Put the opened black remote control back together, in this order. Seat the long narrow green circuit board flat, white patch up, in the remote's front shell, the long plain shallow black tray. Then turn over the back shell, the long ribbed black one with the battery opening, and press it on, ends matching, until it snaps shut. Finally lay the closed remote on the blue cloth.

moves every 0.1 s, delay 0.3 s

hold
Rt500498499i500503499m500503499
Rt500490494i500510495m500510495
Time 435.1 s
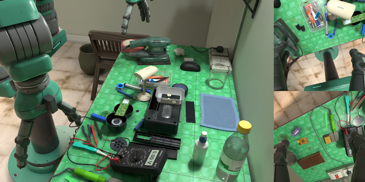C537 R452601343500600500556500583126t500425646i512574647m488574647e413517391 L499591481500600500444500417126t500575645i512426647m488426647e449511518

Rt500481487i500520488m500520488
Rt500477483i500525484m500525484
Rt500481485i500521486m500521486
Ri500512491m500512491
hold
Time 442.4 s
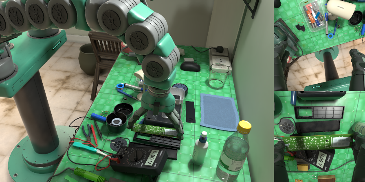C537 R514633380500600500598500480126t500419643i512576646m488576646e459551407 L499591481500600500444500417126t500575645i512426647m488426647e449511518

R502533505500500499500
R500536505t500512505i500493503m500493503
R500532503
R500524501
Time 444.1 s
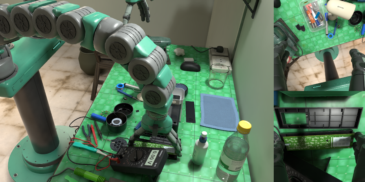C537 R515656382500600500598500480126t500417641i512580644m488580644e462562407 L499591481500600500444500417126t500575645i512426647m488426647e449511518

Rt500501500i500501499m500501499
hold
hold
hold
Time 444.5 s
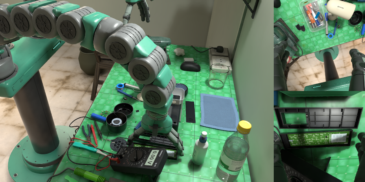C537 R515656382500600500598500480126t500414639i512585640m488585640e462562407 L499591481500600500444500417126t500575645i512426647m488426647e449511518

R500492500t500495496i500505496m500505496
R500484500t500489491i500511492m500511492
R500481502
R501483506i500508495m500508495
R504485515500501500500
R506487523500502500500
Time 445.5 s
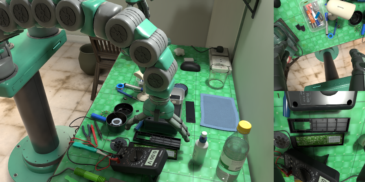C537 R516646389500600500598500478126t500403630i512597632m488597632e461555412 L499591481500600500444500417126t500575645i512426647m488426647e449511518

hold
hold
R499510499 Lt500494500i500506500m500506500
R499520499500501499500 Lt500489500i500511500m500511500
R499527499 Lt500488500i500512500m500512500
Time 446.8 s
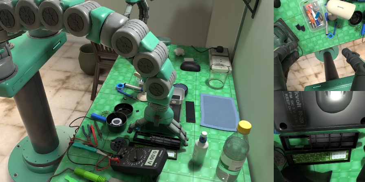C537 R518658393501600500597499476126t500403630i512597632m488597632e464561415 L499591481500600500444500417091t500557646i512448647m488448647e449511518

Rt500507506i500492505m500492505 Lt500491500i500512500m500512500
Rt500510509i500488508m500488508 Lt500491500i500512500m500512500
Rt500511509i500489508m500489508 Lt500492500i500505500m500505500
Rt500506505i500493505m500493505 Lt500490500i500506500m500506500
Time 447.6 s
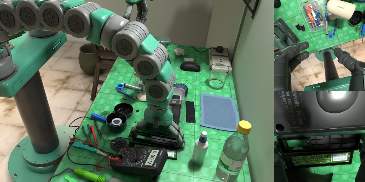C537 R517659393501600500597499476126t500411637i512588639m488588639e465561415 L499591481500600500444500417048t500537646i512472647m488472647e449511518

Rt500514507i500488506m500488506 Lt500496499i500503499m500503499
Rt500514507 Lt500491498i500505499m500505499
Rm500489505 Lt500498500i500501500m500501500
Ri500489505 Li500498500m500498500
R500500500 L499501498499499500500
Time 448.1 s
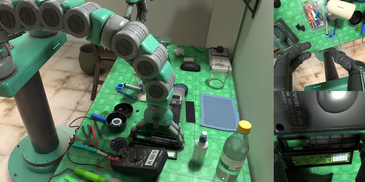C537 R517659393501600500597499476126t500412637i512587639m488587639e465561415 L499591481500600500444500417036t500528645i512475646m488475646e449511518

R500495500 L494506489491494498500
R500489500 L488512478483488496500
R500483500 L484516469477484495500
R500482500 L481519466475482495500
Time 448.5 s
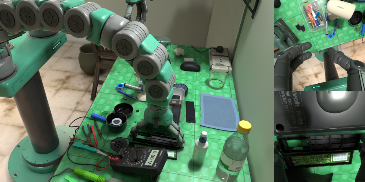C537 R517659393501600500597499476126t500412637i512587639m488587639e465561415 L499591480500600500444500417034t500527646i512475646m488475646e449511518

R500481500 L481518465473481495500e481501527
R500481500 L482519465473481495500e484507524
R500481500 L483518465473482495500
R497479502 L486519468474482495500
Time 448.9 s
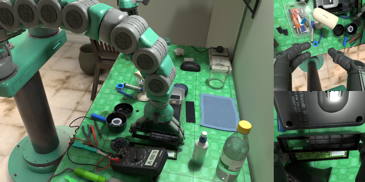C537 R517654393500600500597500476126t500412637i512587639m488586639e464558416 L493597469508596473461478411036t500527646i512474646m488474646e442509526

R494476505500499501500 L489518469474482494500
R492476506500498501500 L492518470474482494500
R491479507500498500500 L494518471475482495500
R490479507500498500500 L495518472476482495500
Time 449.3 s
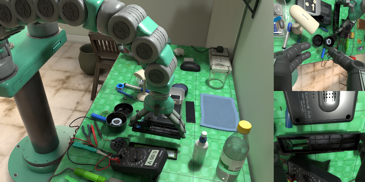C537 R516644394501600500597499476126t500412637i512587639m488586639e461550417 L486606453527577442483445418036t500527646i512474646m488474646e437516534

R489479508500497500500 L495519472476483495500e518558495
R487482510500494501500 L497518472475482494500
R485484511500492501500 L496518471474482494500
R482484513500488501500 L498518471474481494500e505573465
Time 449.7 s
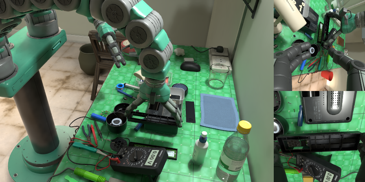C537 R513636396501600500598499478126t500412637i512587639m488586639e458544420 L484611442544556430495423436036t500527646i512474646m488474646e440528534

R478483515500484501500 L499519470473480495500e492566446
R476483517501481501500 L498520471474481495500e480557433
R478484516501481501500 L498517474477483494500e473547433
R484489512500484500500 L498513480482486495500e471534443
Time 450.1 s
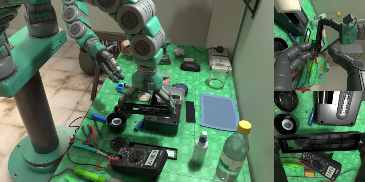C537 R507629401500600499599500489126t500412637i512587639m488586639e453535425 L484618430564528429502406465036t500527646i512474646m488474646e446555526

R491494507500491500500 L498507489489492497500e480519466
hold
hold
hold
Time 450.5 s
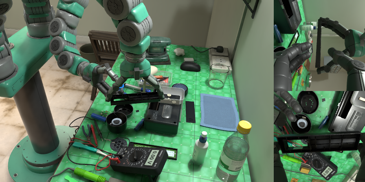C537 R498623408501600499599499517126t500412637i512587639m488586639e446525433 L483624419581502441501400498036t500527646i512474646m488474646e435575499

hold
L509500496501499500500
L517500490
L522499487
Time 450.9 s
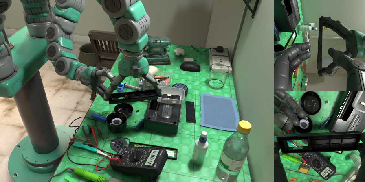C537 R497623408500600500598500517126t500412637i512587639m488586639e446525433 L483624419582500442500400500036t500527646i512474646m488474646e435575499

L521501486
L521500486
L517501486t500497500i500502501m500502501
L514501489t500491500i500508501m500508501
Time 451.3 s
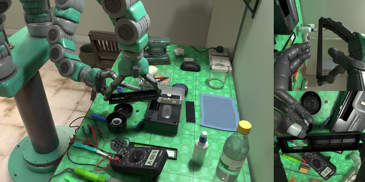C537 R497623408500600500598500517126t500412637i512587639m488586639e446525432 L489624416582500443500400500036t500527646i512474646m488474646e435576496

L510501492t500488500i500511500m500511500
Lt500497499i500502499m500502499
L501500498t500493498i500506498m500506498
Lt500497500i500504500m500504500
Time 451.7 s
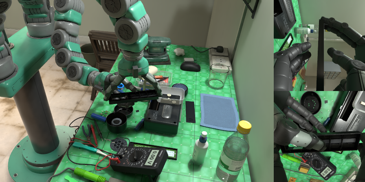C537 R497623408500600500598500517126t500412637i512587639m488586639e446525432 L497625411582500443500400500031t500524646i512476647m488476647e435577492

Li500504501m500504501
Lt500497501i500503501m500503501
Lt500496500i500505500m500505500
Lt500495500i500506500m500506500
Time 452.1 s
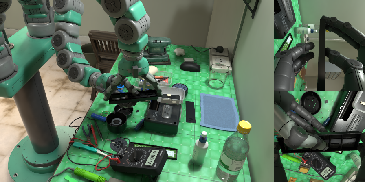C537 R497623408500600500598500517126t500412637i512587639m488586639e446525432 L498625409582500443500400499014t500515645i512484646m488484646e434577491

Lt500495500
Lt500495500i500505500m500505500
Lt500495500i500506500m500506500
Lt500498500i500503500m500503500
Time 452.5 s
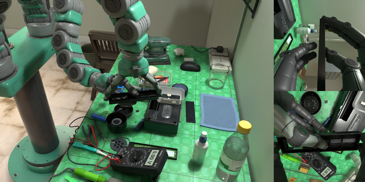C537 R497623408500600500598500517126t500412637i512587639m488586639e446525432 L498625409582501443500400499007t500512645i512488647m488488647e434577491

Lt500496498i500504498m500504498
Lt500491495i500507496m500507496
Lt500488493i500509495m500509495
hold
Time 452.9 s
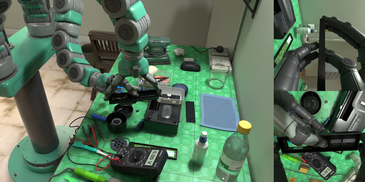C537 R498623408500600500598500517126t500412637i512587639m488587639e446525432 L498625409582501443500400499000t500508646i512492648m488492648e434577491

Lt500488494i500510496m500509496
Rt500507504i500495503m500495503
Rt500501500i500501500m500501500
Rt500499499i500501499m500501499
Rt500498499i500501499m500501499
Rt500498498i500502498m500502498
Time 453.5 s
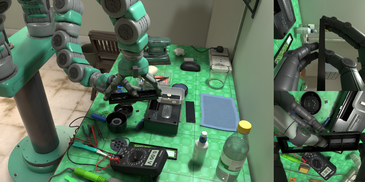C537 R497623408500600500598500517126t500411637i512587639m488587639e446525433 L498625409582501443500400499000t500507645i512492646m488493646e434577491

Rt500498498i500503498m500503498
Rt500493494i500508495m500508495
Rt500494495
hold
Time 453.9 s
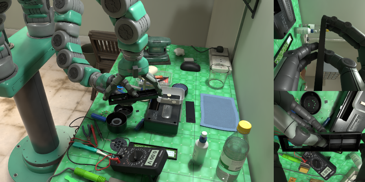C537 R497623408500600500598500517126t500409635i512589637m488589637e446525432 L498625409582501443500400499000t500507645i512493646m488493646e434577491

hold
R500494500i500501499
R500483500
R500472500
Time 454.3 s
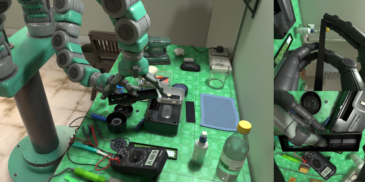C537 R497623408500600500598500517126t500403630i512596633m488596633e446525432 L498625409582501443500400499000t500507645i512493646m488493646e434577491

R500467500 L500501500
R499467500500502501500 L500501500507500495500
R500470500500505501500 L500500500519500487500
R501473500500510500500 L500500500529500481500
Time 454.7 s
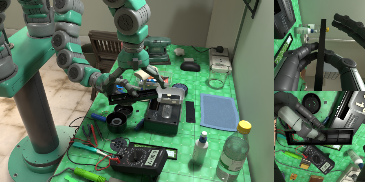C537 R498615408501600500598499517126t500403630i512596632m488596633e444522433 L498625409582500443500400499000t500507645i512493646m488493646e434577491

R501477501500516500500 L501501500533500478500
R501484501501520500500 L500501500536500476500
R501493502501522500500 L500501500538500474500
R500498501500525500500 L500500500540500473500
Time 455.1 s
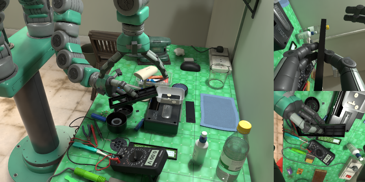C537 R498601408500600499600500504126t500403630i512596632m488596633e442516434 L498625409582500443477409466000t500507645i512493646m488493646e434575488

R501500501500528501500 L500500501542500472500
R501500501500531501500 L500499500542500472500
R502500502500532500500 L500499500541500472500
R501501502500534500500 L500499500542500472500
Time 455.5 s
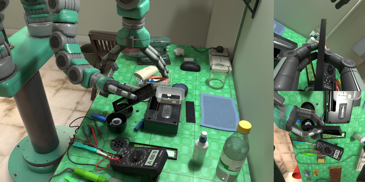C537 R498600408500600500597500474126t500403630i512596632m488596633e441516433 L498625409582500443452447430000t500507645i512493646m488493646e432572483

R501503502500536500500 L500499500542500471500
R501506501500537500500 L500499499543500471500
R501507501500536500500 L500500500543500471500
R501509501500530500500 L500500500542500472500
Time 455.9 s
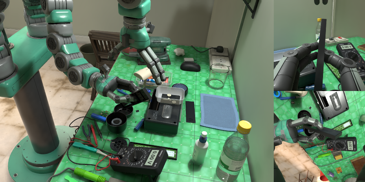C537 R498600409499600500574501433126t500403630i512596632m488596633e442516434 L498625410582500443444517419000t500507645i512493646m488493646e428570478

R501510501500523500500 L501500500540500474500
R500513501500516500500 L500499500537500476500
R500516500500512500500 L500499500533500478500
R500517500500509500500 L500500500529501480500
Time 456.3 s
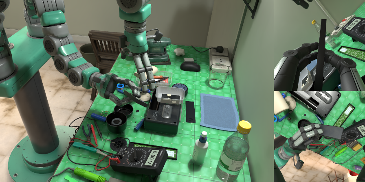C537 R499603410499600501536501407126t500403630i512596632m488596633e443517434 L498625410582500443464578449000t500507645i512493646m488493646e421570473

R500516500500506499500 L500500500524501484500
R500511500500504499500 L500500500517500489500
hold
R500501500
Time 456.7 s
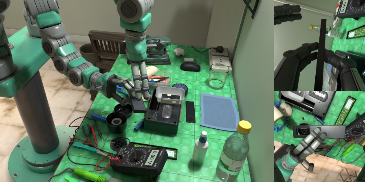C537 R499609410499600501520501402126t500403630i512596632m488596633e444520434 L498625410582500442492599490000t500507645i512493646m488493646e417570471

L500500500500500500500
hold
R500507501501499501500
R500520503502498501500
R500529504502498501500
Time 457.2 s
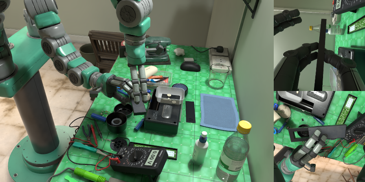C537 R499611410500600501517501402126t500403630i512596632m488596633e444521434 L498625409582501443499600500000t500507645i512493646m488493646e416570471

R500529504501498501500
R499524503
R498518502 Lt500489495i500511495
R499511500
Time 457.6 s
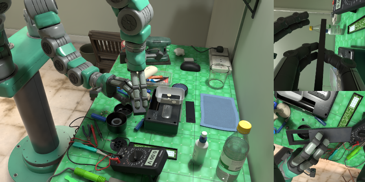C537 R499618411499600503519503402126t500403630i512596632m488596633e446524433 L498625409582501443499600500000t500507645i512493646m488493646e416570471

hold
hold
R500499500t500503503i500497502m500498501
Rt500509507i500491505m500492505
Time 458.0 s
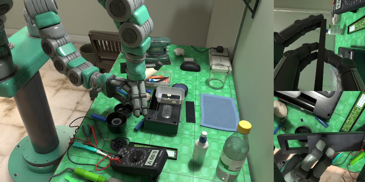C537 R498626412498600503520504402126t500403630i512596632m488596633e448528433 L498625409582501443499600500000t500507645i512493646m488493646e416570471

Rt500513510i500488508m500488508
Rt500513509i500489507m500489507
Rt500505503i500499500m500497501
Rt500506503i500494503m500492504
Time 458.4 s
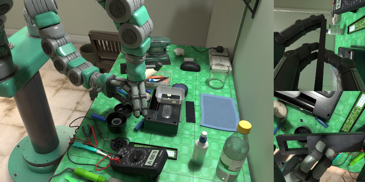C537 R498626412498600503520503402126t500408634i512592635m488592635e448528433 L498625409582501443499600500000t500507645i512493646m488493646e416570471

Rt500515506i500486506m500485507
Rt500521508i500480509m500479509
Ri500480509m500479509
Rt500520508i500480509m500479509
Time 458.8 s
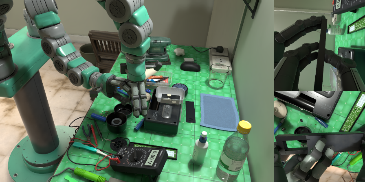C537 R498626412498600503520503402126t500413638i512590636m488590637e448528433 L498625410582501443499600500000t500507645i512493646m488493646e416570471

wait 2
Lt500494498i500505498m500505498
Lt500499500i500501500m500501500
Lt500501500i500499500m500499500
Lt500502500i500498500m500498500
Lt500502499i500498499m500498499
Lt500502500i500497500m500497500
Lt500509500i500491500m500491500
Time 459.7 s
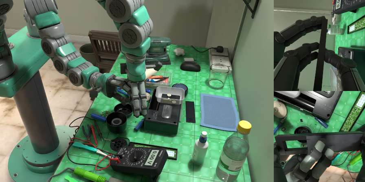C537 R498626412498600503520503402126t500415638i512589637m488589637e448528433 L498625410582501443499600500000t500509645i512492647m488492647e416570471

Lt500517500i500486501m500486501
Lt500515500i500487500
Lt500508500
Lm500496500
Li500498500
